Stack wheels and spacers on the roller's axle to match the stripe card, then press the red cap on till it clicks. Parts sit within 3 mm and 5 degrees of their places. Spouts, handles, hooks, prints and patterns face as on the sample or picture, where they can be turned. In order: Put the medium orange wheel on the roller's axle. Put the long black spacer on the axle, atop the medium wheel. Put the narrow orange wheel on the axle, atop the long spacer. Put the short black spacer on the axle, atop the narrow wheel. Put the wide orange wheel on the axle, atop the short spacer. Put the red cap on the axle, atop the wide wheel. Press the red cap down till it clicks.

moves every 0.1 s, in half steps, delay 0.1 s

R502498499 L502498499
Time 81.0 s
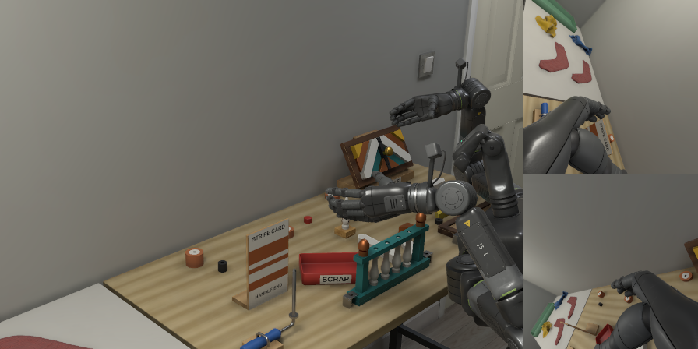C521 R606643732442516420422516560096t515488623i521606624m504606625r487607622l472604602e668705778 L549641599455510589587481546096t515512623i521394624m504394625r487393622l472396602e628691530

B500504501
B500515502
B500529504
B499542507
B499552509
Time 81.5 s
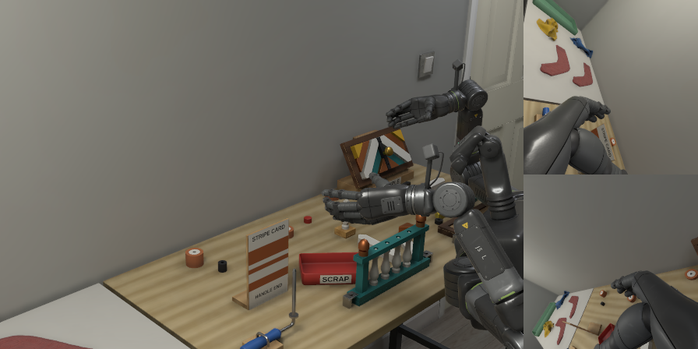C521 R599643723443516420421516560096t515488623i521606624m504606625r487607622l472604602e660705769 L543640590454510588586482547096t515512623i521394624m504394625r487393622l472396602e623691520

B499558510
R500498500 B499560509
B499557509
B499550508
B500540507
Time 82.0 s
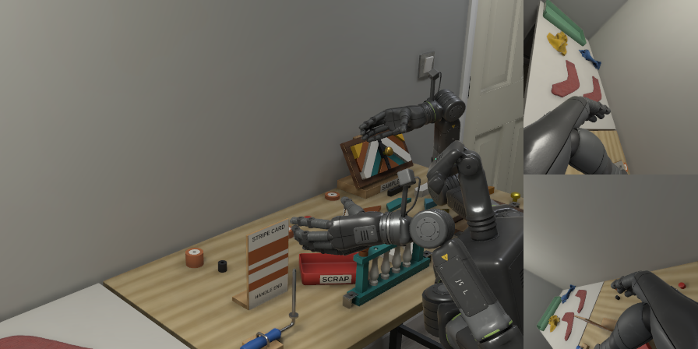C521 R576643694446517418419516557096t515488623i521606624m504606625r487607622l472604602e637705744 L526641559451509587585481550096t515512623i521394624m504394625r487393622l472396602e609691494

B500529504
B500515502
hold
hold
hold
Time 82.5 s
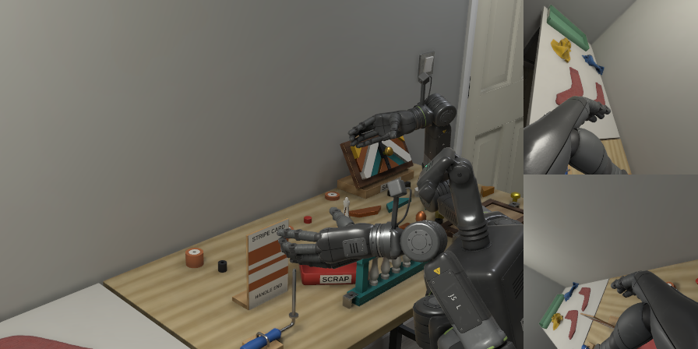C521 R572643688446516417419516556096t515488623i521606624m504606625r487607622l472604602e632706737 L523640553450510586584482551096t515512623i521394624m504394625r487393622l472396602e606690488

hold
hold
hold
hold
hold
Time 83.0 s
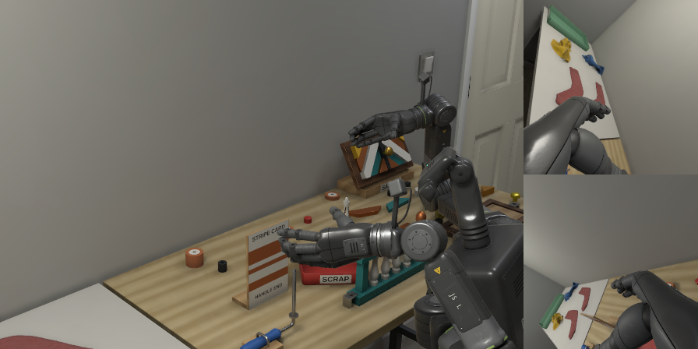C521 R572643688446517417419516556096t515488623i521606624m504606625r487607622l472604602e631705737 L522641552450510586584481551096t515512623i521394624m504394625r487393622l472396602e606691487

R502498501
R504490499e506492500 L504492499
R505480496e518480499 L505482496e498486494
R507468496501500502500e527468498 L507470496501500502500e499474490
R508462498e530462495 L508462498e500462487
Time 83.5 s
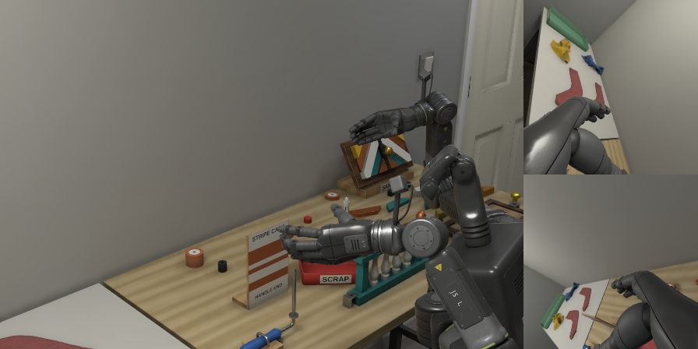C521 R572640687446516417419516556096t515488623i521606624m504606625r487607622l472604602e633703737 L523638552450509586584482551096t515512623i521394624m504394625r487393622l472396602e606689487

R506454498e529454491 L506456498e502452487
R504448499e526446490 L504446499e500442485
R502442499e524442489 L502442499e498438486
R501450502500500500500e522448489 L500448500e500442487
R501456502e520454490 L500456500e503448489
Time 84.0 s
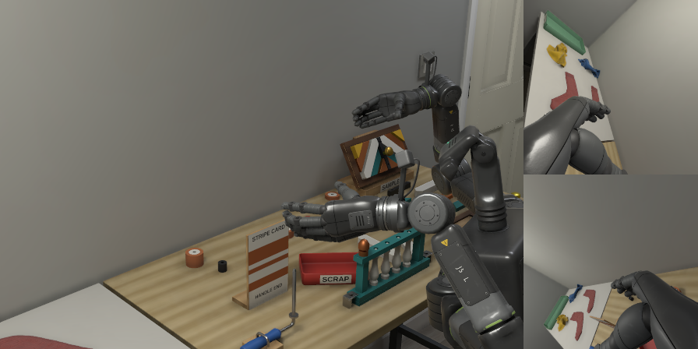C521 R573628687446516417418515556096t515488623i521606624m504606625r487607622l472604602e639691735 L524626551450509586584482551096t515512623i521394624m504394625r487393622l472396602e605677484

R501462502e520460490 L501460502e505452488
R501458502e518456490 L501456502e503450489
R501458502e518456490 L501458502e501452489
R499460502e516458491 L499460502e501452489
R499460502e516458491 L499460502e503452489
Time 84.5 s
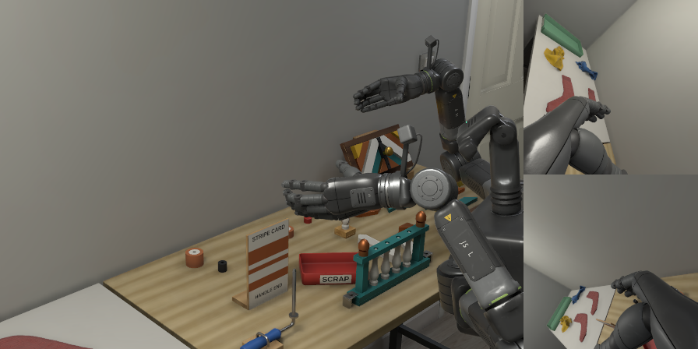C521 R574617687446516417418515556096t515488623i521606624m504606625r487607622l472604602e644680733 L524615551450509586584482551096t515512623i521394624m504394625r487393622l472396602e606664481

R499460502e516458491 L499460502e501452489
R499458502e514454492 L499456502e499450490
R499456502e514454492 L499456504e500450492
R499458502e512456492 L499456502e500450492
R499458504e512454492 L499454504e500450492
